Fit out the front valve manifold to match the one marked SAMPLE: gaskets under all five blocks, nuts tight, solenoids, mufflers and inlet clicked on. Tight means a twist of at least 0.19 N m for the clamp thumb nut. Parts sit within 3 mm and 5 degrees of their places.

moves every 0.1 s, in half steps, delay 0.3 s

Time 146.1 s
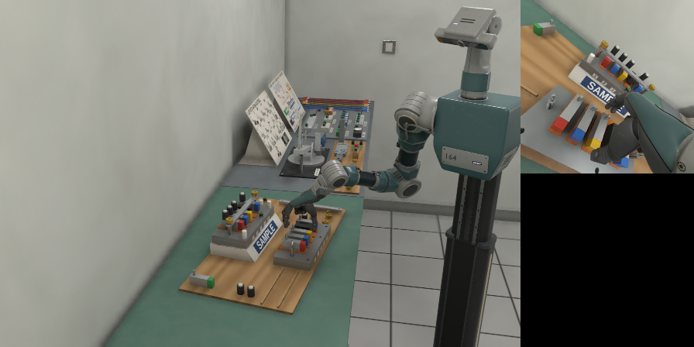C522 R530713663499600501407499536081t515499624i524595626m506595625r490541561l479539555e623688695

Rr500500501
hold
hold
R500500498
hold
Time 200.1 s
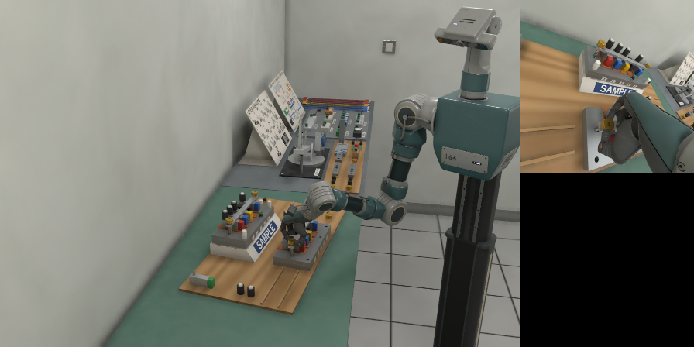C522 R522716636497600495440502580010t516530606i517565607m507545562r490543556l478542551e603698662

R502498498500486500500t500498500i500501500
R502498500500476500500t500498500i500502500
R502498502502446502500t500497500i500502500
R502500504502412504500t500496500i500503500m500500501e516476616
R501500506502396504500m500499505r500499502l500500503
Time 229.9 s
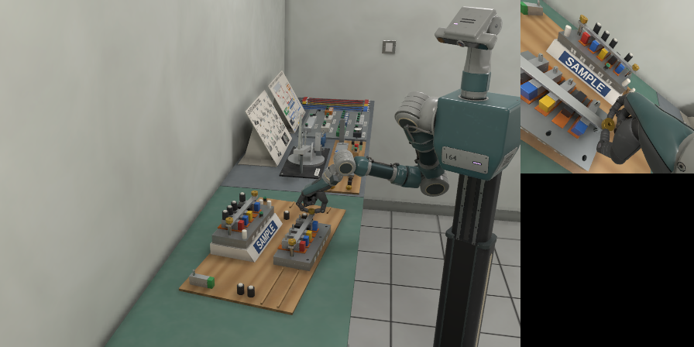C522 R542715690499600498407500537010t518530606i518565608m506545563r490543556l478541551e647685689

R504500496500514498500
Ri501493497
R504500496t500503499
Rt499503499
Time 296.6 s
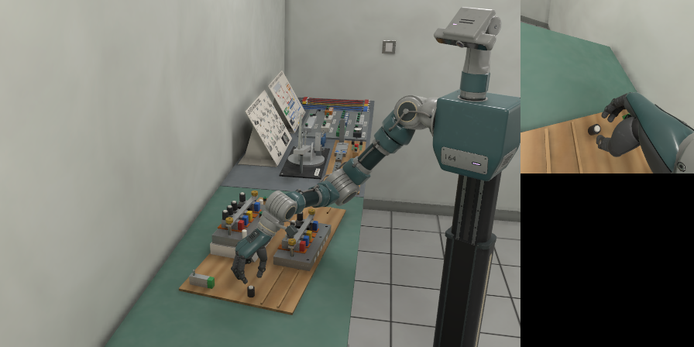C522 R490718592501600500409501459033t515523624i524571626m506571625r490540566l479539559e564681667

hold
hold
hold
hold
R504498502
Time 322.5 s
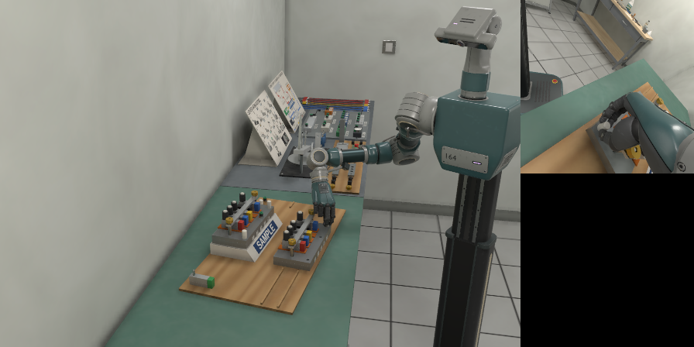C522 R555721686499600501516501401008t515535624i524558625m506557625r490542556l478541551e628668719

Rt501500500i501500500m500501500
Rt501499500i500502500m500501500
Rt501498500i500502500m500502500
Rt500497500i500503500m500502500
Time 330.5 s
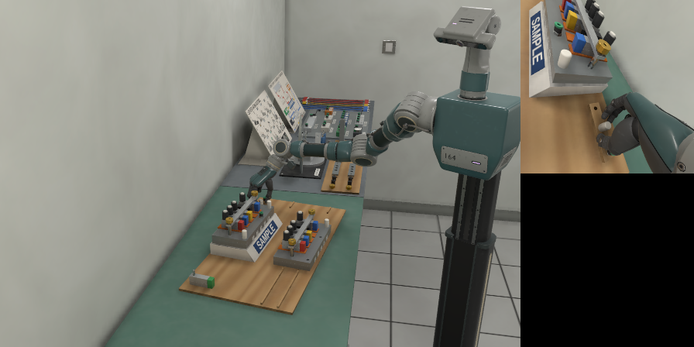C522 R497725737500600500409500458027t515526624i523568625m506568625r490540566l478540559e592667716

Rt500504500m500495500
Rt500502500i500501500m500499500
Rt500506498i500497499m500497498r500500499
Rt501511496i499494498m500495497r500500497l501500498
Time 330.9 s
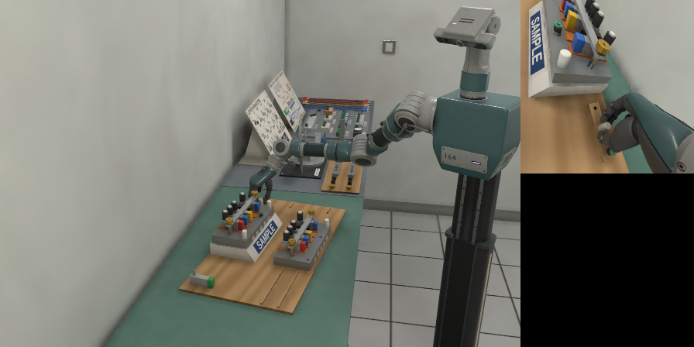C522 R497725737500600500409500458014t515531624i523560625m506562625r490540566l478540559e592667716

Rt500508498i499495499m500496498
Rt500508498m499495499r500500497l501501497
R502486498t501510497i499495498m499494498r500500497
R502464498t501511496i499494498l500500498
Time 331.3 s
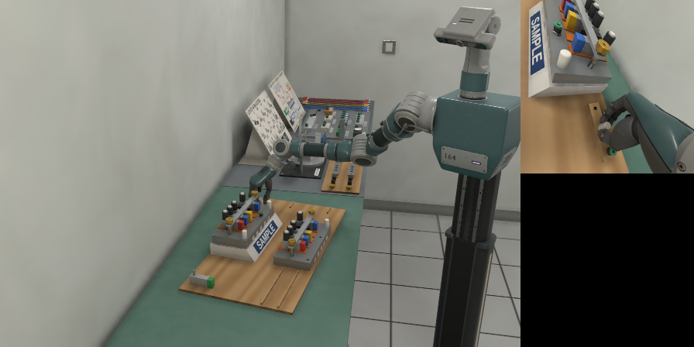C522 R497725737500600500409500458010t515534624i524558625m506560625r490540566l478540559e592667716

R500442498t501512496i499493498m500494497r500500497l500500498
R500428496i499494498l500500498
R500422496t500511497r500501497l500501498
R501424494t500510497m500494498r500501497l500501498
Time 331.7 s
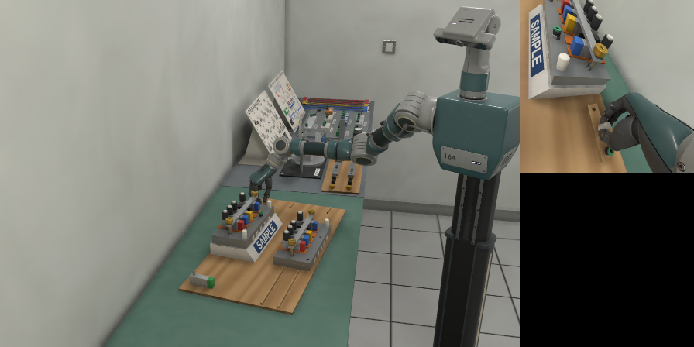C522 R497722737500600501409500458008t516535624i523557625m506559625r490540561l479540555e593666717

R503428488498498500500l500501498
R506436483498496498500m500495498r500501498l500501498
R507444475500494498500t500509497i499495499
R510452467500492500500i499496499r500502499
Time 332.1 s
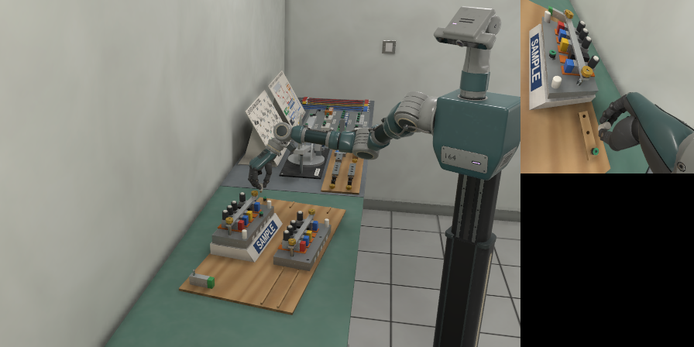C522 R497706737500600501409500458008t515535624i523557625m506559625r490541558l478541553e595662721

R514462459500488500500m500496498
R518472450500486500500t500508498
R518482442500484500500e510500503
R521492434498482500500t500507498
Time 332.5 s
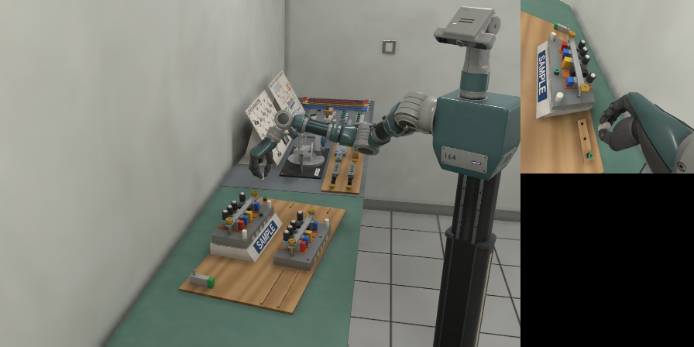C522 R499694732500600501411501454008t515535624i523557625m506559625r490542556l478542551e597659723

R527500422498480500500t500508498
R532508409498476500500t500507498i500497499m500497499
R535512401498474500500
R535512397500472500500t500508498
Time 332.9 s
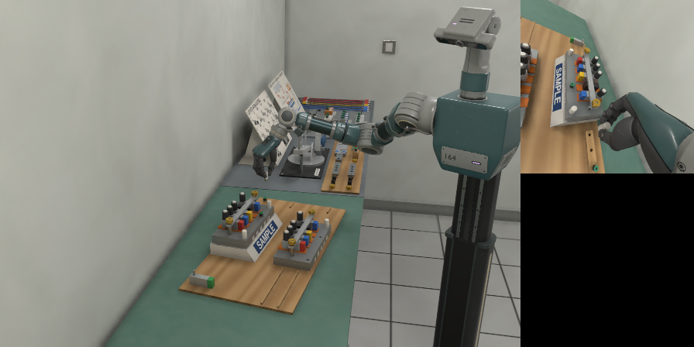C522 R503690720500600501417500444009t515534624i523557625m506559625r490543556l478542551e600660724

R535514397500472498500
R535514397498472498500t501509497i499496498m499495498
R535514397498472500500t501508497
R535512397498472500500t501507498i499496499m500496498
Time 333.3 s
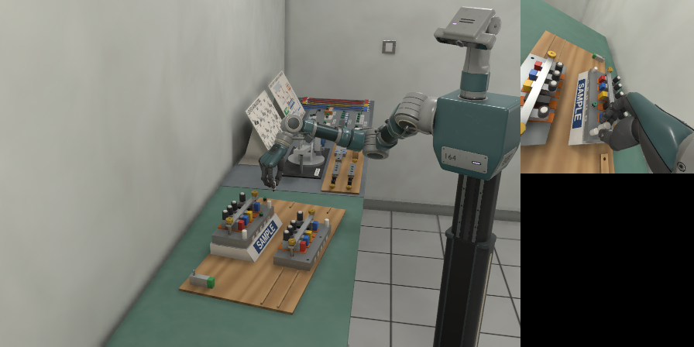C522 R510692700500600501429500429009t515534624i524557625m507559625r490543556l478542551e604664722

R537512397498472500500t501509498i499495499m500495498
R535514397498470500500t501512496i498493498m500494497e483502494
R535514397500470500500i498494498
R537514399500472500500t500511497m500494498
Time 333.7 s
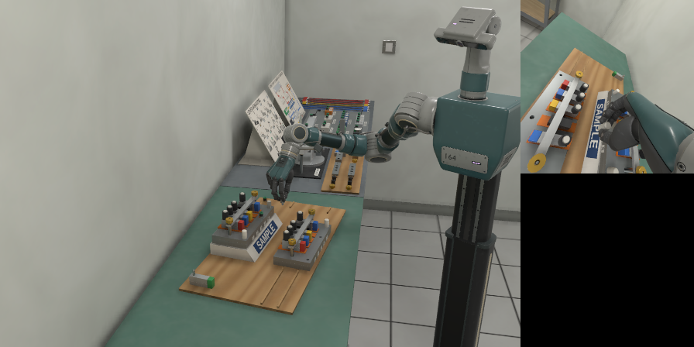C522 R517695681500600501444501417008t515535624i524557625m506559625r490543556l478542551e604666720

R537512397498474500500t500509497m500495498
R537514397498472500500i499495498
R534518405500472500500m500496498
R529524417500476500500t500508498
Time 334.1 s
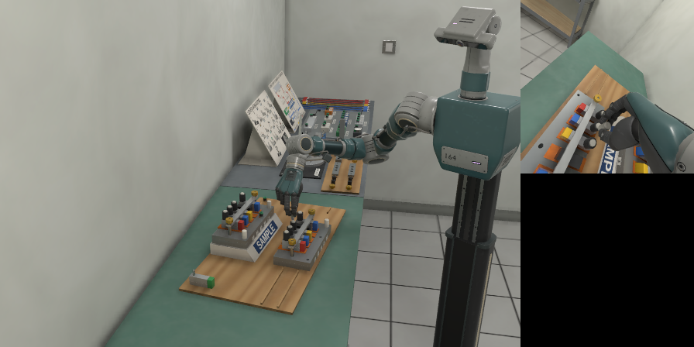C522 R525698656500600501465501406008t515535624i523557625m506559625r490543556l478542551e600667718

R525532434498482500500
R519540456498488500500t501510497m499495498
R513542475498494500500
R505540490t501508498i500496499m500496499
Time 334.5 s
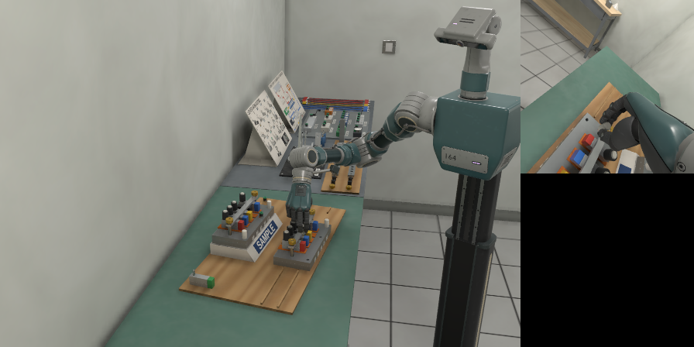C522 R532702636500600501485501401008t515535624i523556625m507559625r490543556l478542551e591668714

R502530498t500507498
R504514500t500506499r499500501l501499501
Ri499497499m500497499
Rt500505499m500498499r500499502l501499502
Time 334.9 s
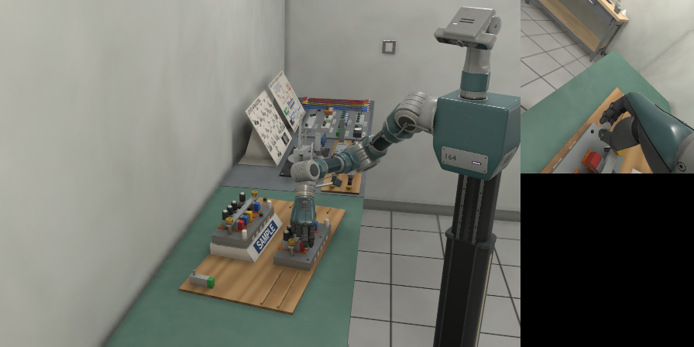C522 R534711629500600501490501400008t515535624i524556625m506559625r490543556l478542551e590671711

Rt500504499i499498499r500499502
Rr500499502l500499502
Rt500503499i500499499m500498499r500499502l500499502
R502500498i500499500m500499500r500499503l500499502
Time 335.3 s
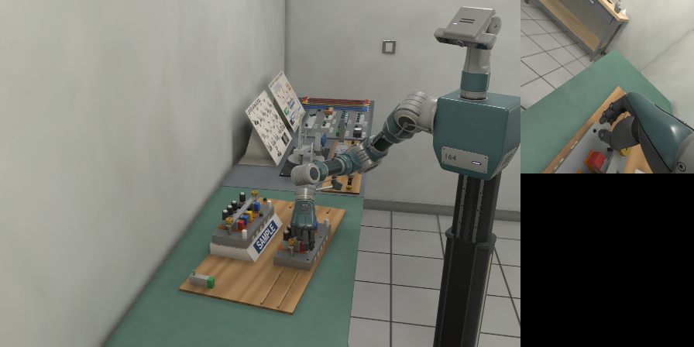C522 R535713630500600500490500400009t515534625i524556625m506559626r490542557l479541552e591672711

Rt500502499l501500502
Rt501505499i499498500m500498499
Rt501504499
Rm500497499
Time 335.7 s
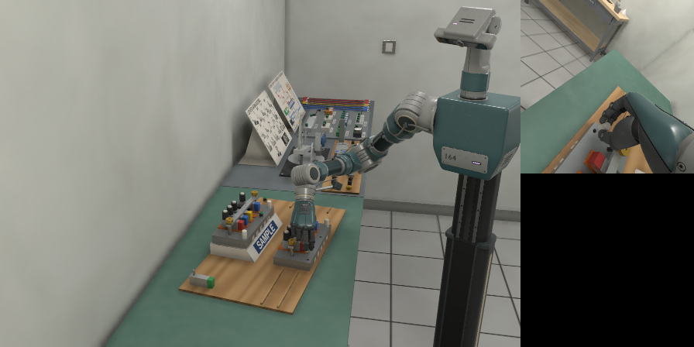C522 R535713630500600500490500400009t515534625i524557625m506559626r490541560l478540555e591672711

R502502500502500502500t500503499m500498499
R502504500504500502500
R502510498504500502500
R502518498
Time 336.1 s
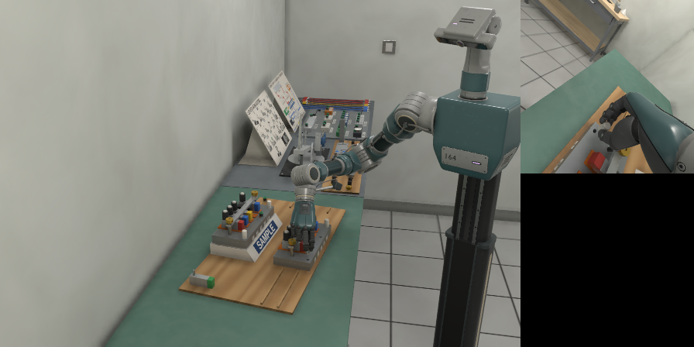C522 R535713629500600500490500400009t515534625i524557626m506559626r490541562l479540556e591672711

R502520498t500505499m500498499
R502516500
R502512500r500500499l500500499
R502510498
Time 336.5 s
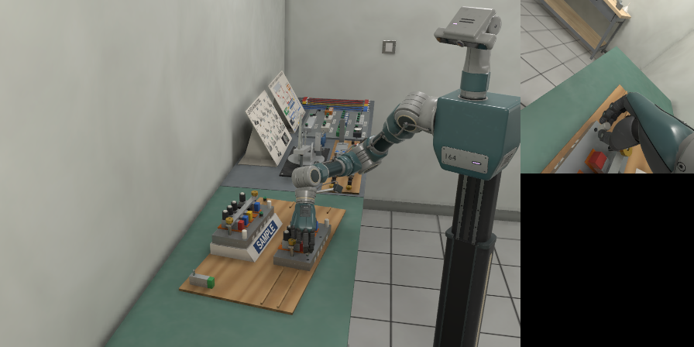C522 R534715629499600502490502401009t515533624i524557626m506559625r490541562l479540556e591672711

R502508498
R502512500t500504499
R502512500m500499500
hold
